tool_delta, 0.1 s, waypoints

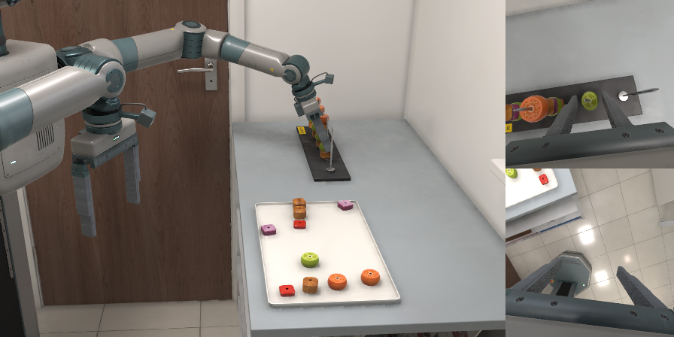R -260 569 1068, 0 100 0, -41 0 -91, 128. L 228 756 1870, 40 91 2, 5 0 -100, 56. Base. Camera 1644, 0 41 91, 100 0 0

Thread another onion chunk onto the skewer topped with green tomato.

R500500500500500500500 L501501480500501500500 B500500500
